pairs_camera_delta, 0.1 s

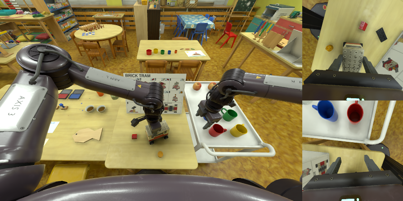R 283 114 570, 0 64 77, 19 75 -63, 73. L 7 159 572, 0 64 77, -34 -72 60, 63. Base. Head -1 50. Camera 668, 0 -64 -77

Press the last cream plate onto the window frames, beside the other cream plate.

R: position x=+0 y=+0 z=+0 | L: position x=+1 y=+0 z=+0 grip=-10 | base forward=+0 left=+0 turn_left=+0.0
